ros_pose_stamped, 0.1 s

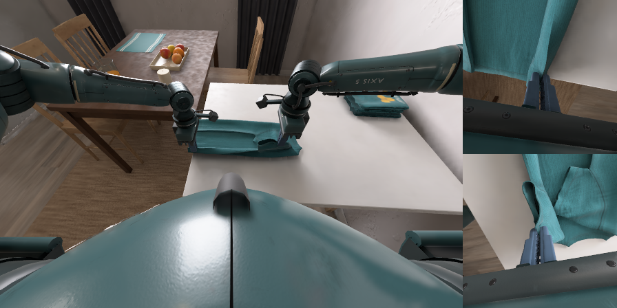R 439 -162 888, -1 0 -100, 100 -6 -1, 4. L 466 139 820, -3 0 -100, -100 5 3, 4. Base. Head 0 54. Camera 102 0 1285, 58 0 -81, 0 -100 0
right_pose: {position: {x: 0.4386, y: -0.1621, z: 0.8881}, orientation: {x: -0.727, y: -0.687, z: 0.003, w: 0.001}}
right_gripper: {position: 0.0037}
left_pose: {position: {x: 0.4658, y: 0.1391, z: 0.8199}, orientation: {x: 0.690, y: -0.724, z: -0.014, w: 0.011}}
left_gripper: {position: 0.0043}
base: {forward: 0.0000, left: 0.0000, turn_left: 0.000}
head: {pan: 0.001, tilt: 0.948}

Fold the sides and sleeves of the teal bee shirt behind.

right_pose: {position: {x: 0.4207, y: -0.1613, z: 0.8881}, orientation: {x: -0.727, y: -0.687, z: 0.005, w: 0.002}}
right_gripper: {position: 0.0000}
left_pose: {position: {x: 0.4605, y: 0.1393, z: 0.8190}, orientation: {x: 0.690, y: -0.724, z: -0.009, w: 0.006}}
left_gripper: {position: 0.0057}
base: {forward: 0.0002, left: 0.0000, turn_left: 0.000}
